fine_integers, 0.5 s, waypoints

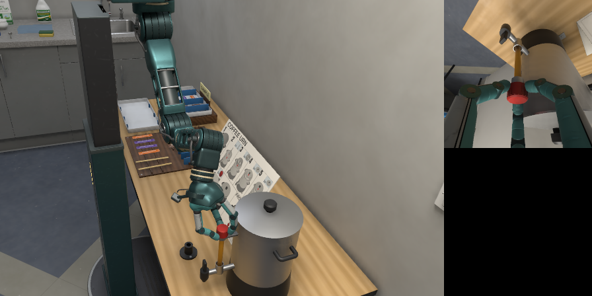R 106 -565 1020, 33 -31 -89, 92 33 23, 28, tips 0 -22 152, 18 10 151, -20 12 152. Base. Camera -227 -1228 1734, 37 77 -52, 92 -39 6
10552,-56473,102013,15875,21487,-725,2767,0,-2249,15153,1801,1040,15079,-2004,1157,15168,0,0,0

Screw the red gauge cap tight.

10591,-56468,102025,17042,20639,-957,3433,0,-2647,15191,2120,1209,15116,-2367,1351,15212,-9,0,6
